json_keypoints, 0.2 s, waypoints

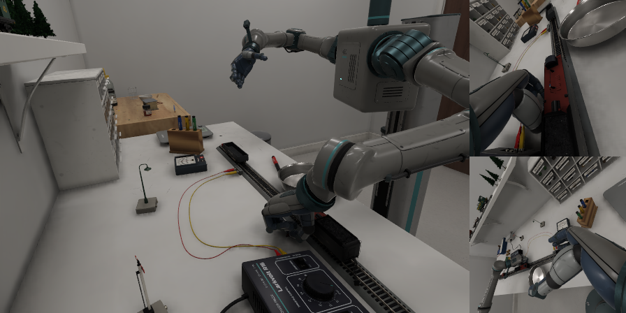R 455 3 282, -31 93 -20, 85 17 -50, 93, tips 15 -10 122, 21 103 119, 4 105 123, -13 105 119, -28 101 98. L 422 495 -6, 0 0 -100, -65 76 0, 0, tips 17 -40 102, 20 -53 102, 7 -33 73, -8 -28 67, -17 -31 59. Camera 523 945 364, 0 -92 -38, -100 3 -5
{"right": {"points": [492.0, -108.4, 305.8, 406.9, -6.7, 310.4, 502.5, 13.0, 253.3], "thumb": [14.8, -9.7, 122.0], "index": [21.3, 103.4, 119.1], "middle": [3.9, 105.1, 122.9], "ring": [-12.6, 105.4, 119.5], "little": [-28.4, 101.5, 98.4]}, "left": {"points": [422.4, 494.7, 114.2, 415.5, 502.5, -5.7, 428.6, 487.3, -5.8], "thumb": [17.4, -40.5, 102.2], "index": [19.8, -52.7, 102.0], "middle": [6.8, -32.8, 72.9], "ring": [-8.0, -28.3, 67.0], "little": [-16.7, -30.9, 58.8]}}

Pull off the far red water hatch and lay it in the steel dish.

{"right": {"points": [492.3, -108.1, 305.6, 407.2, -6.5, 310.1, 502.8, 13.2, 253.1]}, "left": {"points": [424.3, 492.3, 114.2, 417.5, 500.4, -5.7, 430.5, 485.3, -5.8], "thumb": [17.7, -42.5, 101.7], "index": [19.9, -51.6, 101.0], "middle": [6.7, -32.3, 73.7], "ring": [-8.3, -28.3, 66.2], "little": [-16.2, -31.0, 60.0]}}
